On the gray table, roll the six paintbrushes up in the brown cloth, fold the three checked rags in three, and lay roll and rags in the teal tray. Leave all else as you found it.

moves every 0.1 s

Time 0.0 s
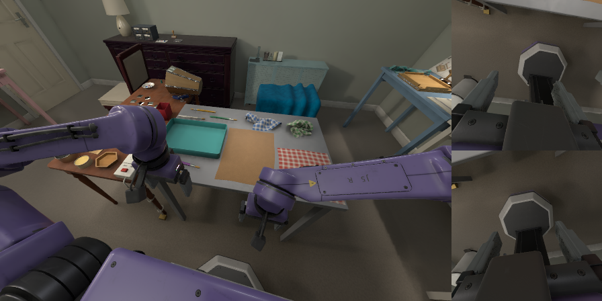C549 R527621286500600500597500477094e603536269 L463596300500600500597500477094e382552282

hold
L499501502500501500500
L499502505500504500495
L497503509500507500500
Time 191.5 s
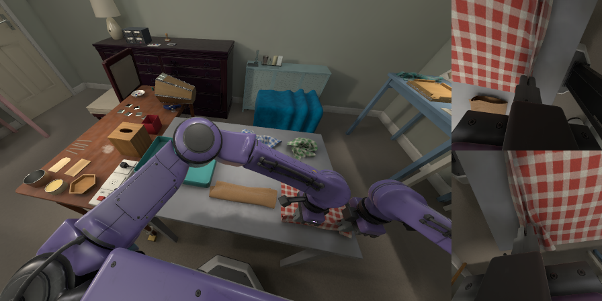C549 R602638287500600497519503598002e635574211 L565638294500600498482498402002e487554304

R502502511499500501500 L502502513
R502503511499500501500 L502504513499500500500e500509503
R502505510 L502505512499500500500e499511504
R502506511499500500500 L502506512
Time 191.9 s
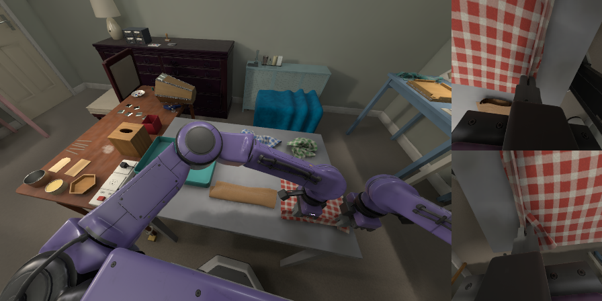C549 R602640291499600496519504598002e635567217 L566639299499600496482496402002e487558305

R502507510 L502508511499500500500
R502507510499500500500 L501509510
R502507508 L501509509
R501507506 L501508506
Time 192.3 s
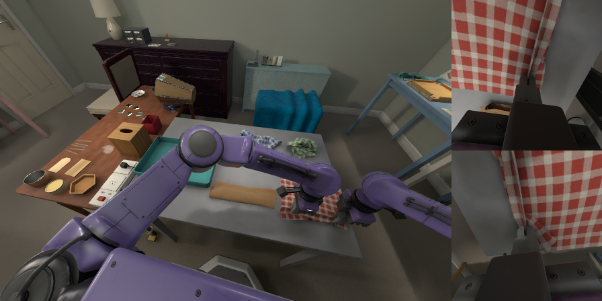C549 R603643294499600495518505598002e635562223 L566643302499600495482495402002e487561306

R501506503 L501507505
R501504502 L501505503
hold
hold
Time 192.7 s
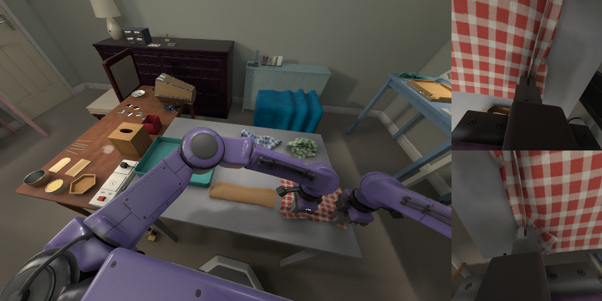C549 R603644295499600495519505598002e635561224 L567644303499600496482495402002e488562306

L499501500
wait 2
R500501500500500500510 L500501500499500500510
R500501500500500500504 L500501501499500500504
hold
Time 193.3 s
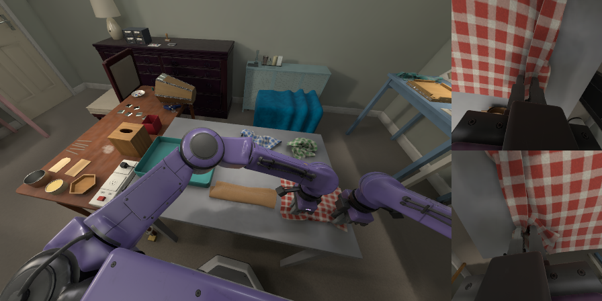C549 R603644295499600495519505598011e635561224 L567644303499600495482495402010e487563306

hold
R500500500500500500497 L500499500501500500497
hold
R500500500500500500506 L500500500500500500506
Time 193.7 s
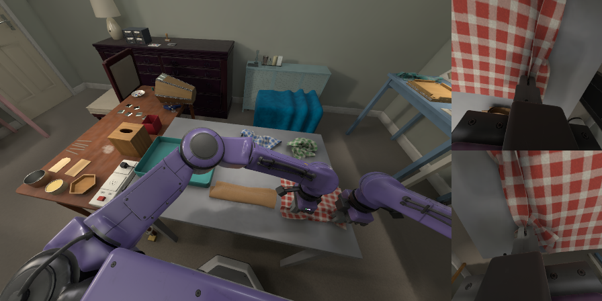C549 R603644295499600495519505598002e635561224 L567644303499600495482495402002e488562306

R500500501
hold
hold
R500500501500500500507 L500499501500500500507
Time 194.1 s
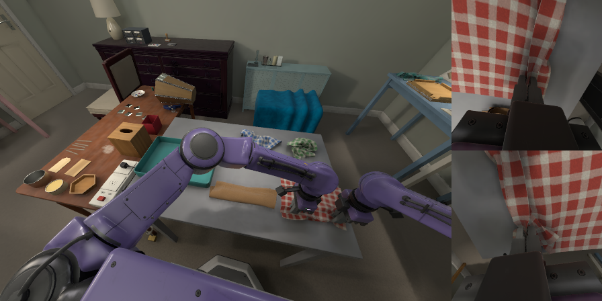C549 R603644295499600495519505598007e635561225 L567644303499600495482495402007e488563306

R500499503 L500499503
R501499506 L501499506
R502499511 L502500511
R503499515500500499503 L503500515500500500503
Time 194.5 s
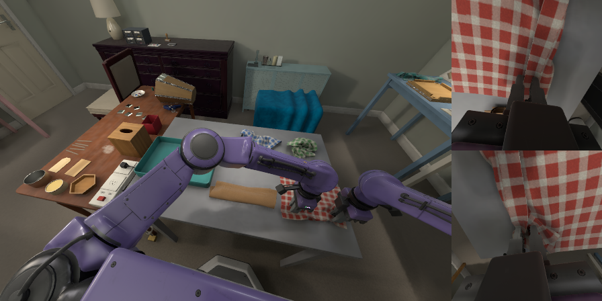C549 R604644297499600495519505598014e634560227 L567644305499600495482495402014e488563306

R503499518 L503499518
R503499519500500500500 L503499519
R504499519 L503498519
R503497519500500500504 L503498519500500500504
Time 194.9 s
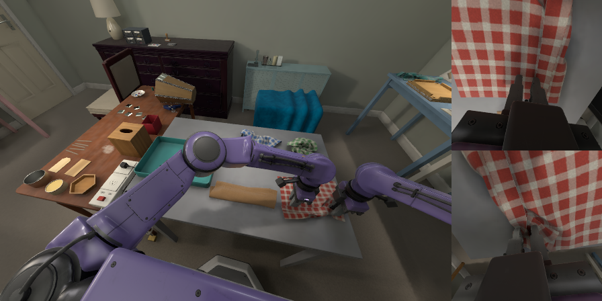C549 R605643303499600495519505598017e633556234 L568644311499600495482495402017e489565305

R503493516 L503493516
R502488512 L503488512
R502484508 L502484508e500496499
R501482505500500500505 L501482505501500500505e500495500
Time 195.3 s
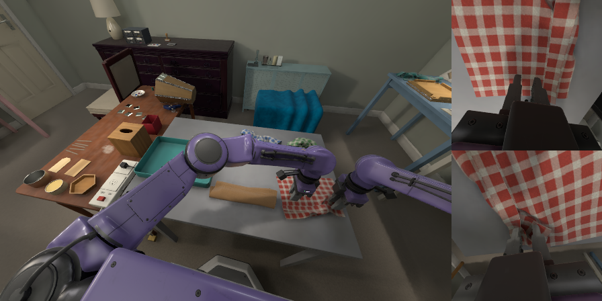C549 R606640308499600494519506598021e631553237 L569640316499600495482494402021e490565304

R501481504 L500481504e499495501
R500481504 L501481504
R500483503 L500483504
R500485503500500500503 L500485503
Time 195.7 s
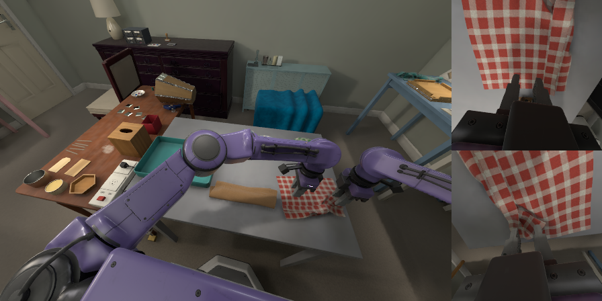C549 R606633309500600494518506598026e631551237 L569634318499600495482495402026e489563305

R500489502 L500488502
R501491502 L500492501500500500503
hold
R500498500 L500498500
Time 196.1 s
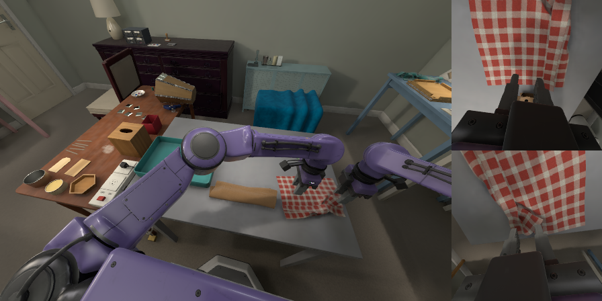C549 R606630310499600494519506598029e630550237 L569630318499600495482495402029e489561304

hold
hold
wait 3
R501502497501500500497
R501504495
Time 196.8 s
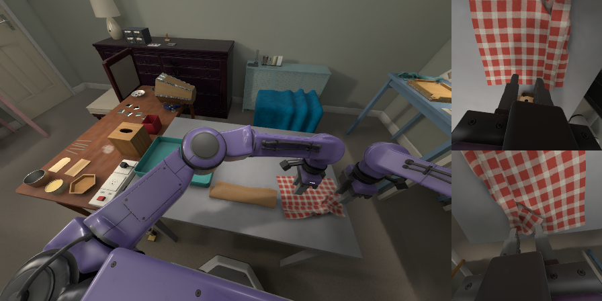C549 R606630310499600495518505598026e631550236 L569630318499600495482495402029e489561304

R503508491502500500493
R505510488502500500484
R506514485503501500500
R506517483503501500500
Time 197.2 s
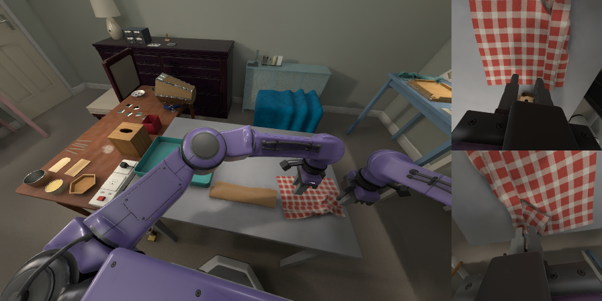C549 R608633306499600497519503598009e633554231 L569630318499600495482495402029e489561304

R505519485503501499500
R504517489
R502515494
R500512497500500500503
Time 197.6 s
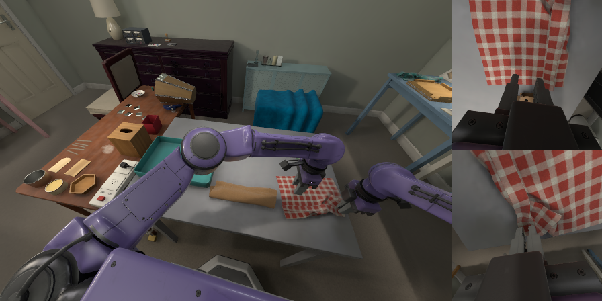C549 R609640302500600500520500598009e634559226 L569630318499600495482495402029e489561304

R500510499500500500503
R500508500
R500507500500500500496
R500506500
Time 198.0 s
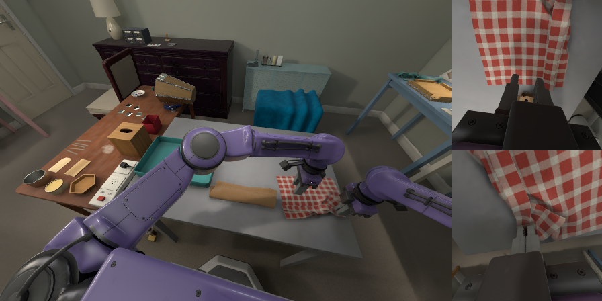C549 R609643301500600500520500598005e634559227 L569630318499600495482495402029e489561304

R500505500
hold
R500502500
hold
hold
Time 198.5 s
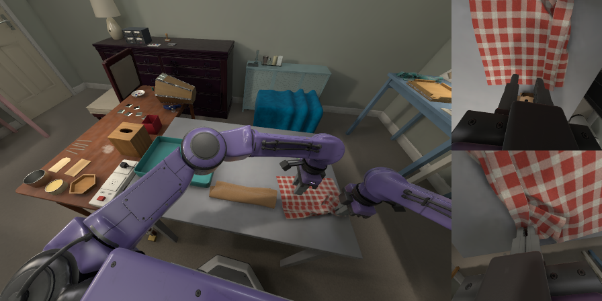C549 R609644302500600500520500598005e634559227 L569630318499600495482495402029e489561304

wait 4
R499501499
R499501495
R498501491
R497501488
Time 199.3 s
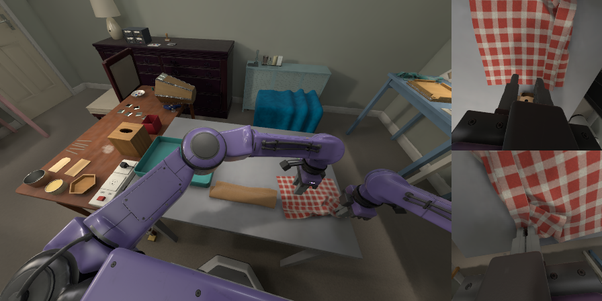C549 R609644300500600500520500598006e635560226 L569630318499600495482495402029e489561304

R497501487
R496501486
R497501486
R496501486
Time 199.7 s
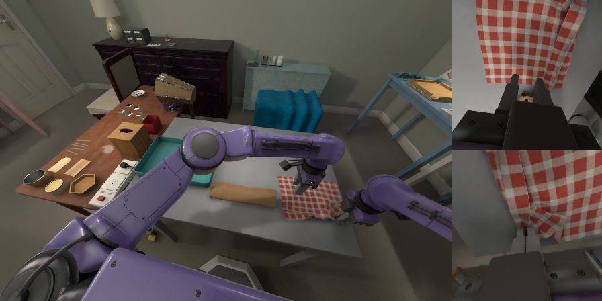C549 R608644295500600500520500598006e635564220 L569630318499600495482495402029e489561304

R497501486
R496501486
R497501486
R497501486
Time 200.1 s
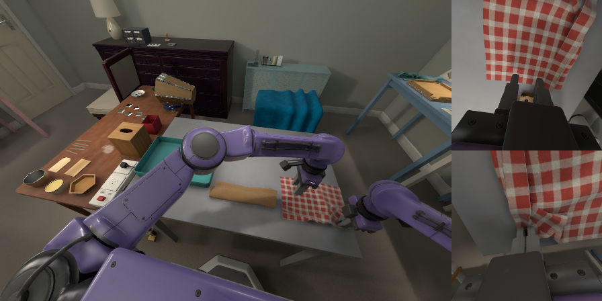C549 R607644291500600500520500598006e635570214 L569630318499600495482495402029e489561304

R497501486
R496501486
R496501486
R497501486
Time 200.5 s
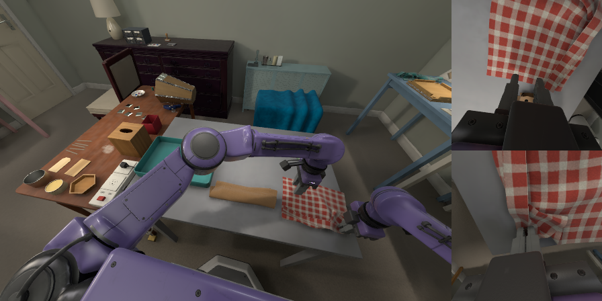C549 R606644286500600500520500598006e634579208 L569630318499600495482495402029e489561304

R497501486
R497501486
R497501486
R497501485
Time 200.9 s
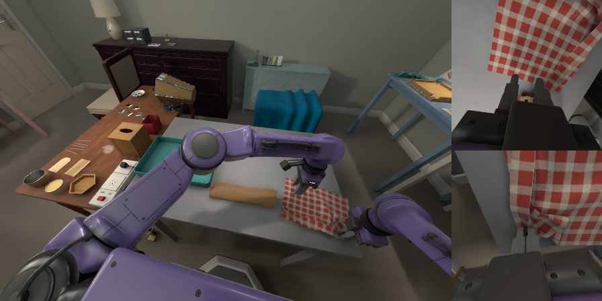C549 R605644281500600500520500598006e632586202 L569630318499600495482495402029e489561304

R497501486
R498501490
hold
hold
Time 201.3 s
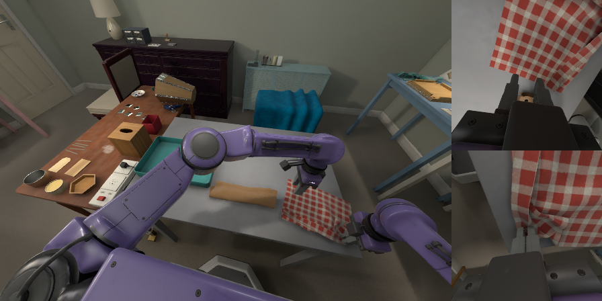C549 R604644278500600500520500598006e630590198 L569630318499600495482495402029e489561304

hold
R500497499500500500504
R500491500500500500509
R500484502
R501479506500499500516
